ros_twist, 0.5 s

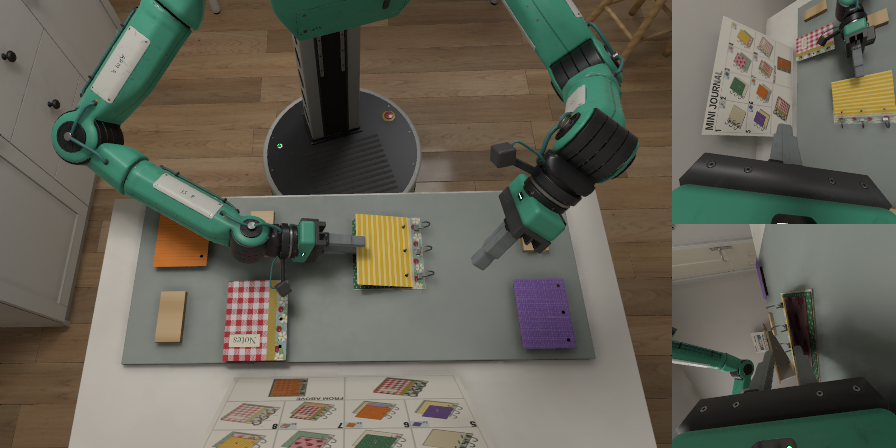R 574 -129 60, 24 93 -27, -8 -26 -96, 29. L 727 12 287, 28 -64 -71, -73 34 -59, 0. Base. Camera 883 -230 953, -38 8 -92, 29 96 -4

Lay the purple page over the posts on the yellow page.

right_twist: {linear: {x: -0.001, y: 0.001, z: 0.001}, angular: {x: 0.00, y: 0.00, z: 0.00}}
right_gripper: {position: 0.037}
left_twist: {linear: {x: 0.000, y: 0.000, z: 0.000}, angular: {x: 0.00, y: 0.00, z: 0.00}}
left_gripper: {position: 0.000}
cmd_vel: {linear: {x: 0.000, y: 0.000}, angular: {z: 0.000}}
